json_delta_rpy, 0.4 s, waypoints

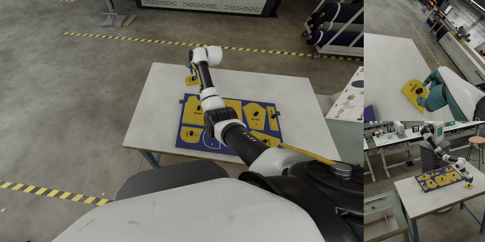R 669 -208 906, 2 1 -100, 97 23 3, 16, tips 15 25 124, 15 69 125, 6 43 74, -10 40 66, -21 39 59. Base. Camera 63 -16 1489, 48 -10 -87, -20 -98 0

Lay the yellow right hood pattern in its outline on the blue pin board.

{"arm": {"position": {"x": 14.1, "y": -2.1, "z": -2.7}, "rotation": {"roll": 0.0, "pitch": -0.4, "yaw": -3.0}, "thumb": {"thumb_x": 0.1, "thumb_y": -0.1, "thumb_z": 0.0}, "index": {"index_x": -0.1, "index_y": -0.3, "index_z": -0.1}, "middle": {"middle_x": -0.4, "middle_y": 0.2, "middle_z": -0.7}, "ring": {"ring_x": 0.0, "ring_y": 0.0, "ring_z": -0.5}, "little": {"little_x": 0.1, "little_y": 0.0, "little_z": 0.0}}}
